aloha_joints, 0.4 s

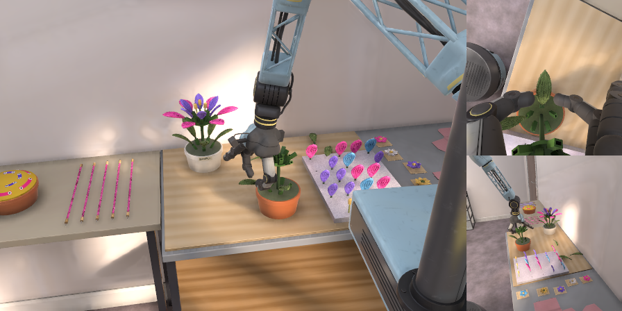R joints -36 53 -12 103 42 28 -31, 649 336 133, 0 16 -99, 93 35 5, 32, tips 0 -29 158, 30 122 159, 0 27 160, -30 123 159. Torso joints 667. Camera -433 467 864, 86 -6 -51, -9 -100 -3
[-0.624, 0.917, -0.218, 1.790, 0.741, 0.483, -0.538, 0.21, 0.000, -0.029, 0.158, 0.030, 0.122, 0.159, 0.000, 0.027, 0.160, -0.030, 0.123, 0.159, 0.667]

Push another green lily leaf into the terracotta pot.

[-0.648, 0.918, -0.235, 1.782, 0.730, 0.499, -0.511, 0.22, 0.000, -0.029, 0.158, 0.030, 0.125, 0.157, 0.000, 0.027, 0.160, -0.030, 0.125, 0.156, 0.667]
